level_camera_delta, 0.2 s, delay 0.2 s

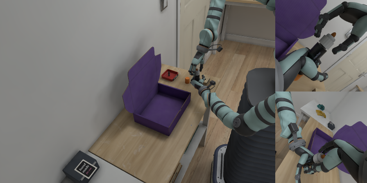R 241 762 944, 7 100 -2, -81 4 -59, 39, tips 13 14 104, 18 65 106, 3 66 105. L 263 823 993, 38 -4 92, 92 -6 -39, 1, tips 5 -16 104, 16 -30 61, 5 -29 60. Base. Camera 1723, -8 67 73, 99 12 0

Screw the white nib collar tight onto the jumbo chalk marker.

R499498498493405503501t500500500i500500500m501500500 L500500499500500500502t500500500i500498495m500497493 B500500500
